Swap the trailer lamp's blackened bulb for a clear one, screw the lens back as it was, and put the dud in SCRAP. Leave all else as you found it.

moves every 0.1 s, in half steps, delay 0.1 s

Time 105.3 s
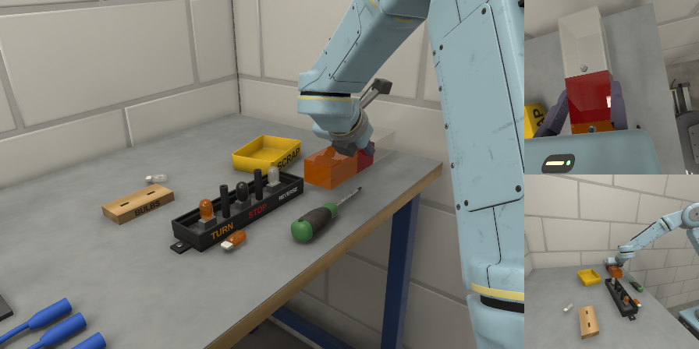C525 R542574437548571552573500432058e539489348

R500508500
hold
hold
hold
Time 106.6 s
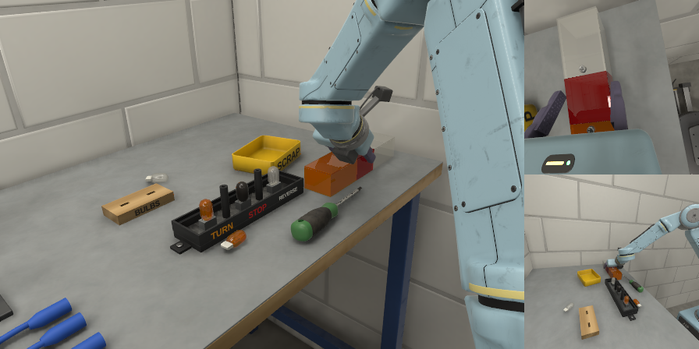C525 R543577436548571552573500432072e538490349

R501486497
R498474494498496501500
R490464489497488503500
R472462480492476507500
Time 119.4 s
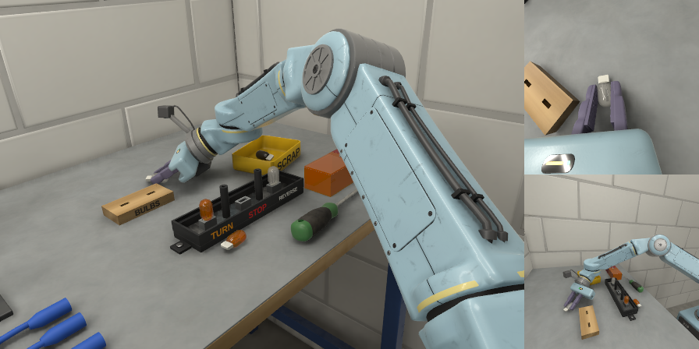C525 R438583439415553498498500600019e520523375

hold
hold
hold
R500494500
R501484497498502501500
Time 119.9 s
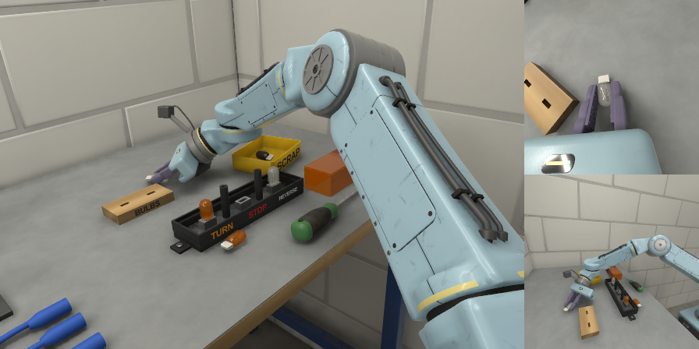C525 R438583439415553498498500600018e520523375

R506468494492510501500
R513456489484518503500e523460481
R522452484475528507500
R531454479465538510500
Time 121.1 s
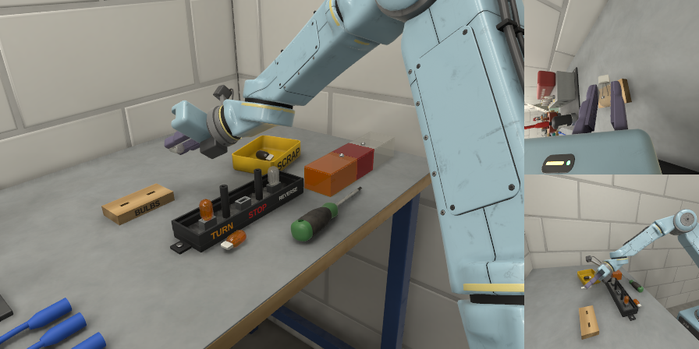C525 R453563427417546532556567548018e536496356

R531490479455548518500
R526492478457546517500
R526494478455548518500
R526496478455548518500
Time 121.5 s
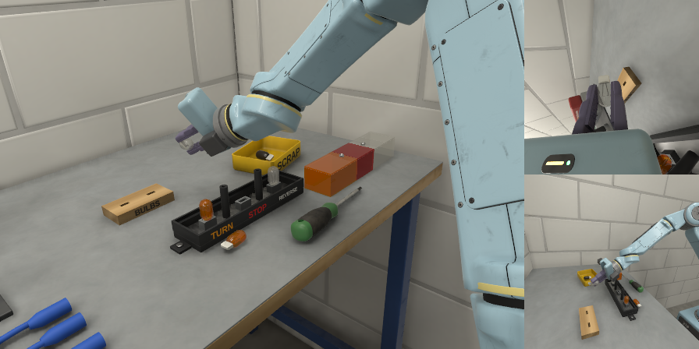C525 R460561422425548545555584501018e539489348

R526496478455548518500
R526496478455548518500
R526498478456550520500
R526500478458548519500
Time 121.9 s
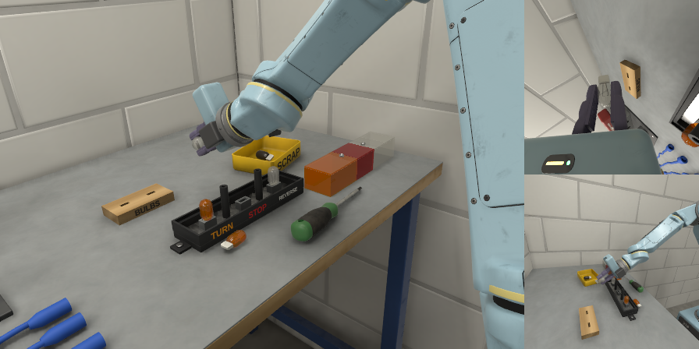C525 R466561418436556553535582455018e539483340

R524500477456548520500
R526500476456548520500
R525502474454548520500
R525504474454548520500
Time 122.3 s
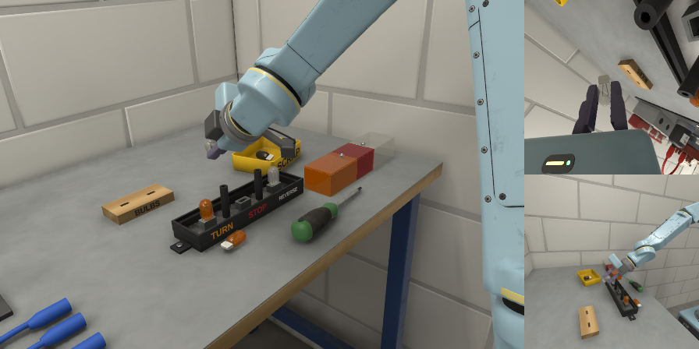C525 R471561412447565554500564423018e541480334

R524506477456548520500
R521506476455548518500
R523506475455548518500
R521508476455546518500
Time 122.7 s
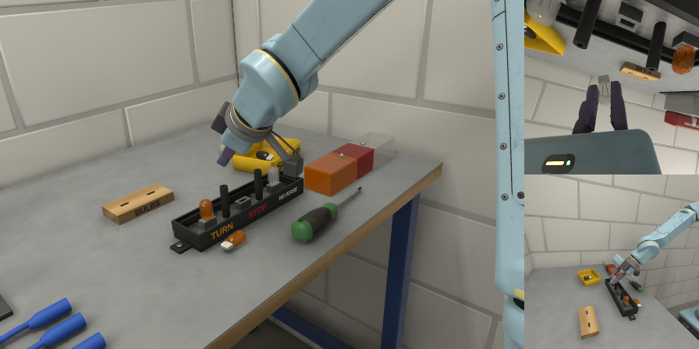C525 R476562407456576548463533413018e544478331

R519514476459544516500
R517522481464538513500
R510528486475526507500
R506530494486516503500
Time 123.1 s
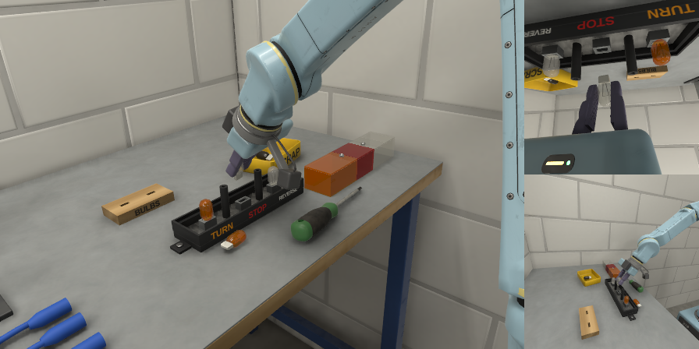C525 R480565402460584538435504424018e545478330

R503526497
R500516500
R500506500500500500500
hold
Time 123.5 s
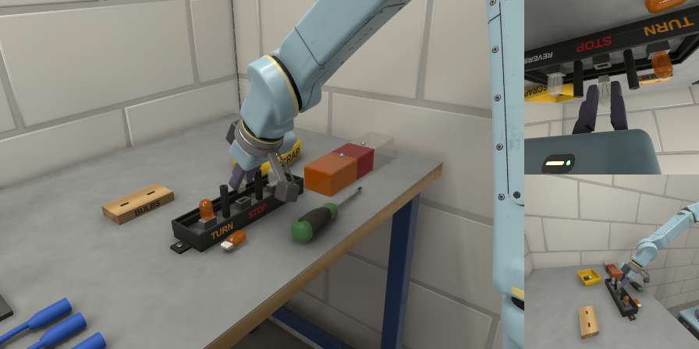C525 R481570402462585536431500427018e544479332

hold
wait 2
R500502500
hold
R502504499
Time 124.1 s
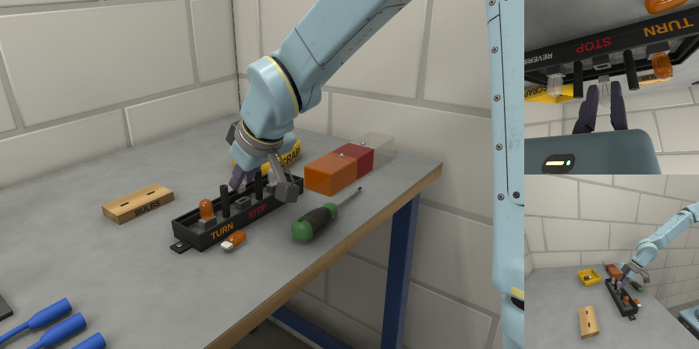C525 R481570402462585536431500427018e544479332

R501506497500502500500
R501508497
R502510499
R502510499
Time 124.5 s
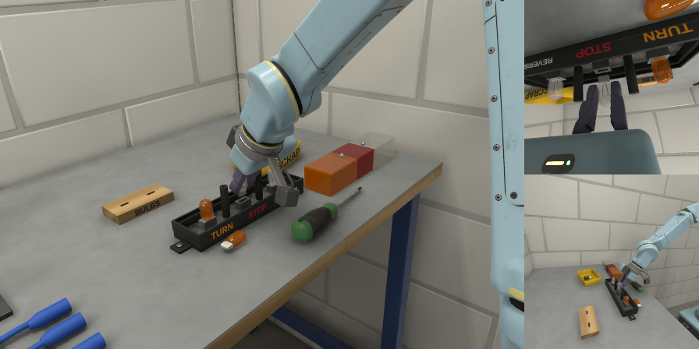C525 R481572401462585537431500428018e543479332

R500510500
R500510500
R502512499
R502512499500502500500
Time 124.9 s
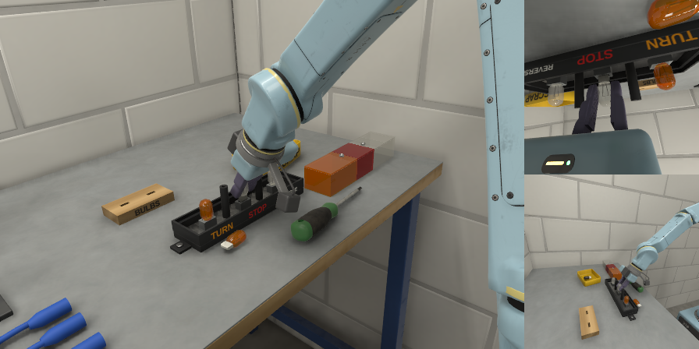C525 R481574401462585537431500428018e543479333

R500512500
R501512497
R501510497
R502508499
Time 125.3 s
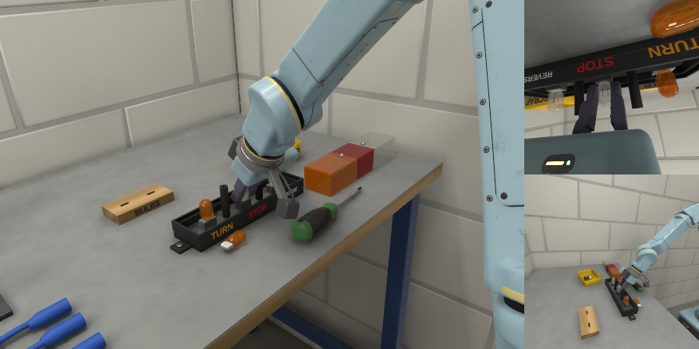C525 R481576401462585537430500429018e542480334

R502510499
hold
R500500500500500500500
hold
hold
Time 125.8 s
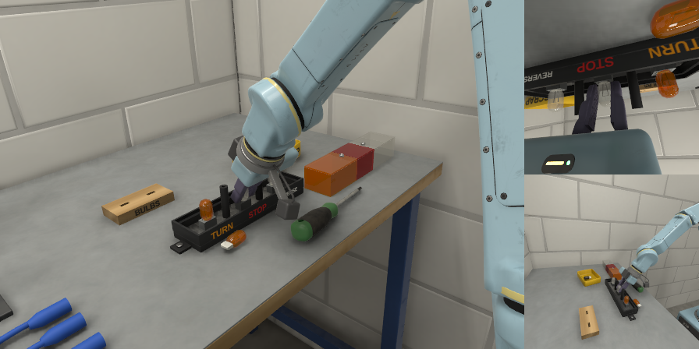C525 R481576401462584538430501428018e541480334

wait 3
R502502499498500501500
R502504499
R502508499
R501512497
R501516497
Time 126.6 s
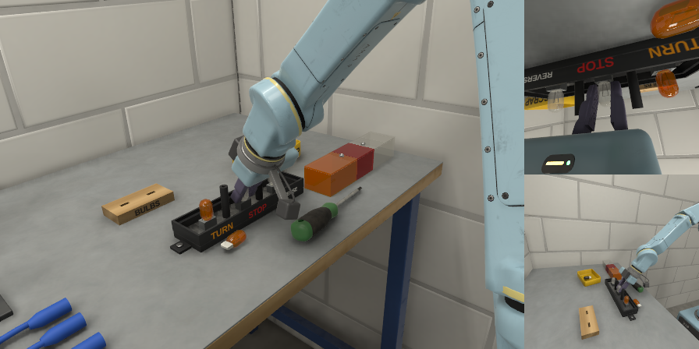C525 R481576401461584538430500428018e542480335

R502520499
R502524499
R501524497
R501526497
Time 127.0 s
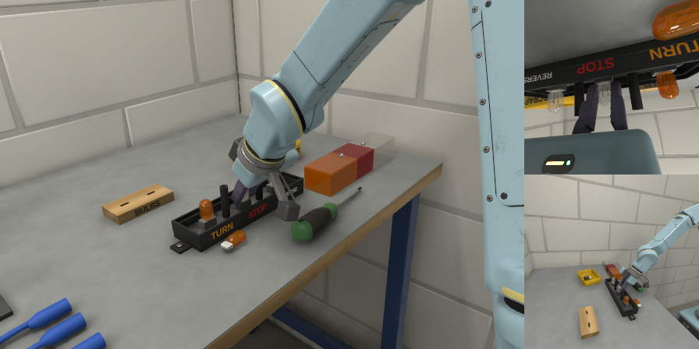C525 R481576401461584539430501428018e541480335

R501528497
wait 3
R501526497
R501522497
R501518497
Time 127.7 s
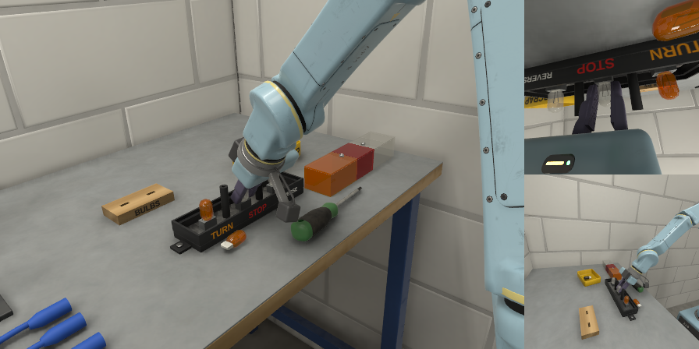C525 R481576402461583539430501428018e541480334

R501512497
R501508497
R501504497
R501500497
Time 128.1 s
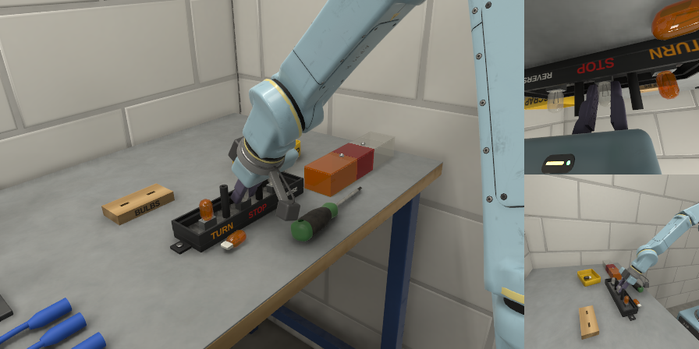C525 R481576402462584538430500428018e541480334

R501498497
hold
R501496497
hold
hold
R500500500
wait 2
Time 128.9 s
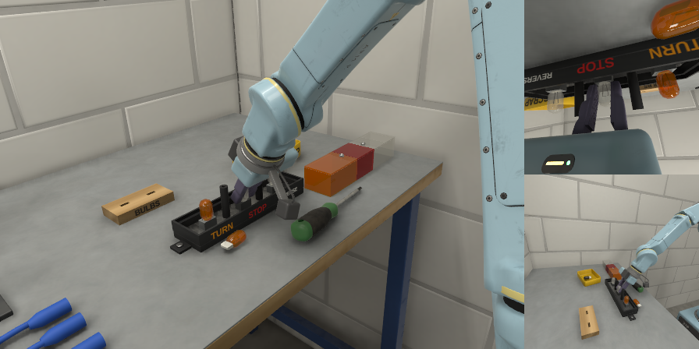C525 R481576402462585537430500428018e542480335

hold
R500500500500500500510
R501498497
R501498497500500500504
R502500499
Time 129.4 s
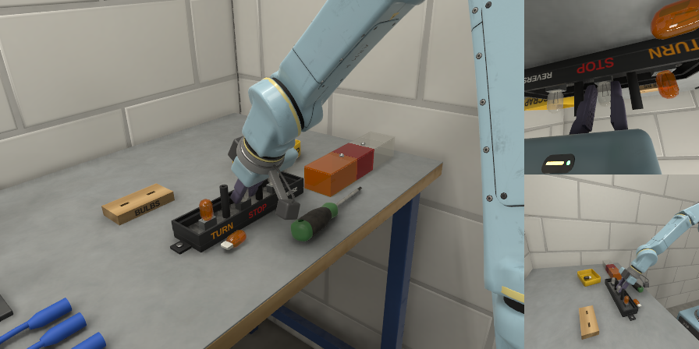C525 R481576401462585537430500428026e542480335

hold
hold
R500502500500500500503
hold
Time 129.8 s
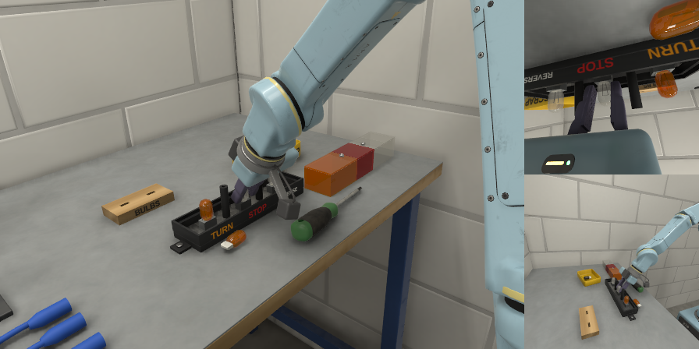C525 R481576401462585537430500428023e542480334

R500500500
R497496499
R497490499
R497478499
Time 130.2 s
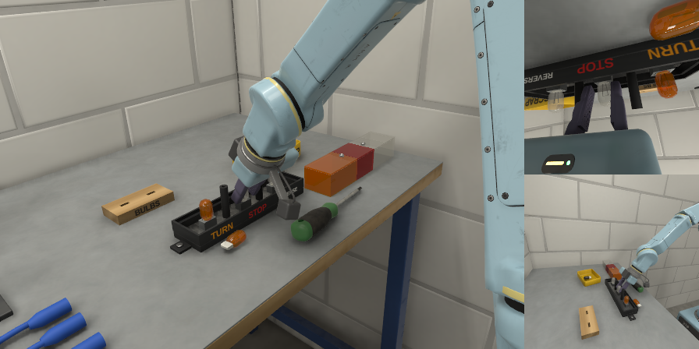C525 R481576401462585537430500428026e542480334

R504466501499500496500
R513452506502496489500
R528452513505490479500
R546462522506484468500
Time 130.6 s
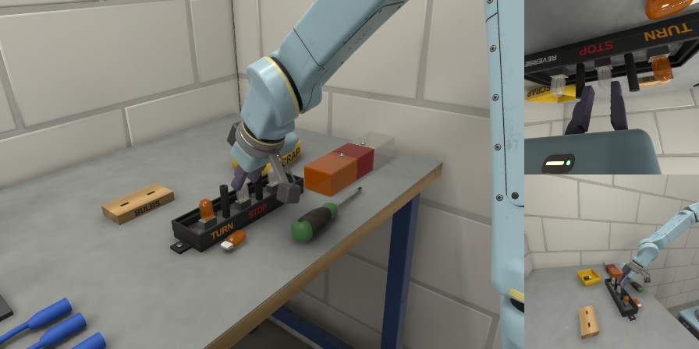C525 R482569402465586537431503427026e543478330

R562478531506478458504
R572494536506472449500
R575504539504468446511
R575508539500464447500
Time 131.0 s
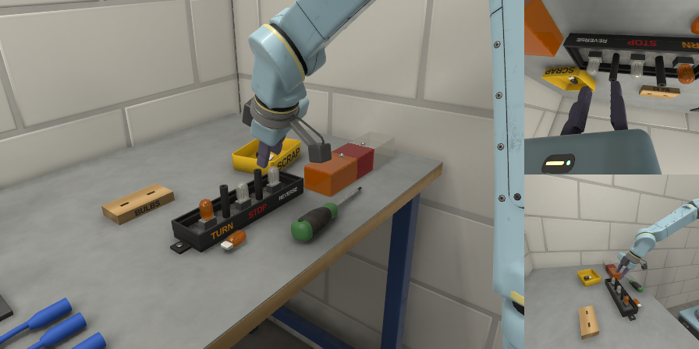C525 R494563408485592537448525418030e542477328

R575508539499464448515
R573506538497462448500
R570506537497460448516
R568506538495458451500
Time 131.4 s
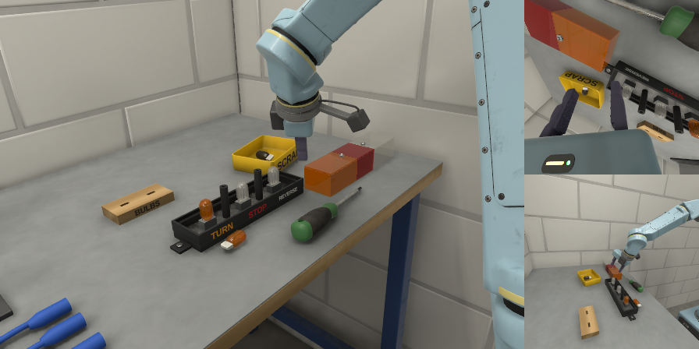C525 R511565416511593536486537408051e541480334

R566506538494456453515e505516526
R564504539492456454500e506514523
R564502537492456454500e503512520
R560500538492456454500e502512518
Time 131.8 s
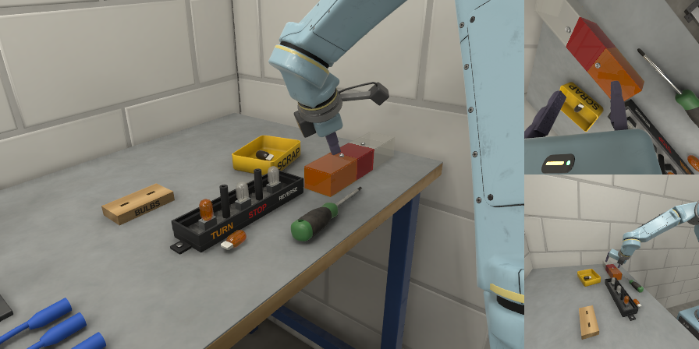C525 R526566424531586539529531409072e541483339

R562502538492458454500
R557504537492460458500
R547504530494466464500
R533506520495476474500
